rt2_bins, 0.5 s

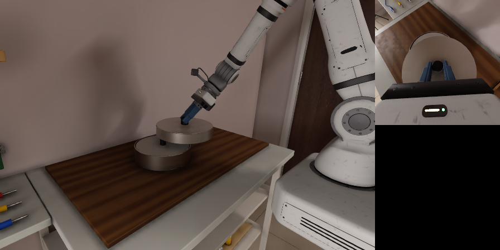R 524 175 150, 32 57 -75, 86 -51 -2, 27. Camera -18 667 357, 70 -65 -30, -67 -74 4

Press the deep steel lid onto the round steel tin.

0 132 146 128 128 128 128 216
